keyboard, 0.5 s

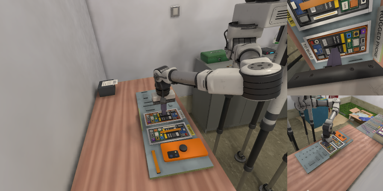R 54 507 626, 0 100 0, -99 0 -12, 0. Base. Camera 544, -6 53 85, 99 11 0

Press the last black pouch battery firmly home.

> f21
